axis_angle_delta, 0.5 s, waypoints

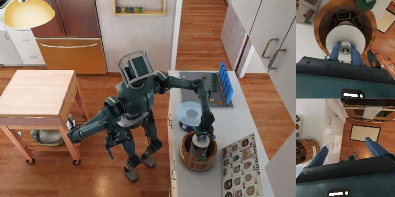R 390 -380 372, 42 0 -91, -32 -94 -15, 110. L 565 116 229, 1 -1 -100, -49 -87 0, 31. Base. Camera 985 -680 1507, -53 43 -73, 64 77 0

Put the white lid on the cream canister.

right position: -0.1 0.0 0.0
left position: 0.0 -0.1 -4.3; rotation: 0.58 0.65 0.49 1.0; gripper: 2.7
base: 0.0 0.0 0.0
